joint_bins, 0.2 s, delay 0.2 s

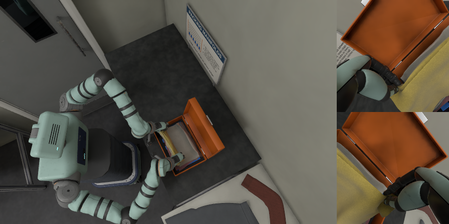R joints 75 44 -39 91 85 -97 60, 614 -114 184, 4 2 -100, 93 37 4, 0, tips 12 37 104, 19 47 106, 4 45 106. L joints 135 37 -118 100 -115 76 -91, 546 54 183, 3 1 -100, -93 -38 -3, 0, tips 8 -40 101, 17 -44 104, 3 -53 104. Torso joints 225. Base. Camera 627 -246 1319, -3 33 -94, 99 -10 -7

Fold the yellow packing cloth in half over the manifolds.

127 128 130 126 132 130 120 0 128 128 128 128 128 128 128 128 128 129 126 128 129 129 132 132 0 128 128 128 128 128 128 128 128 128 128 128 128 128
